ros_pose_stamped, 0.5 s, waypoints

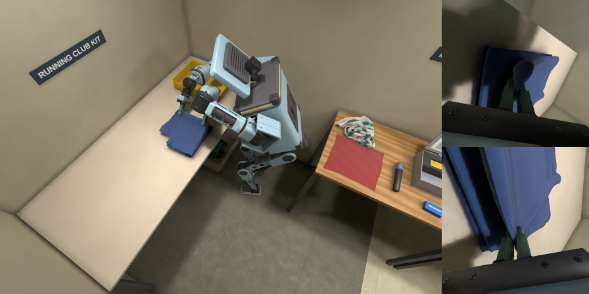R 593 -18 64, 25 65 -71, 25 67 70, 7. L 417 51 68, 25 67 -70, 24 65 72, 8. Base. Camera 165 970 1204, 8 -55 -83, -99 -15 0
right_pose: {position: {x: 0.5931, y: -0.0183, z: 0.0641}, orientation: {x: 0.165, y: 0.911, z: 0.372, w: 0.069}}
right_gripper: {position: 0.0068}
left_pose: {position: {x: 0.4169, y: 0.0510, z: 0.0683}, orientation: {x: 0.164, y: 0.907, z: 0.382, w: 0.070}}
left_gripper: {position: 0.0079}
base: {forward: 0.0000, left: 0.0000, turn_left: 0.000}

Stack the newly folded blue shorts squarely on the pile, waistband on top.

right_pose: {position: {x: 0.5885, y: -0.0276, z: 0.0593}, orientation: {x: 0.166, y: 0.911, z: 0.373, w: 0.065}}
right_gripper: {position: 0.0051}
left_pose: {position: {x: 0.4136, y: 0.0421, z: 0.0631}, orientation: {x: 0.163, y: 0.907, z: 0.381, w: 0.070}}
left_gripper: {position: 0.0059}
base: {forward: 0.0001, left: 0.0002, turn_left: 0.000}
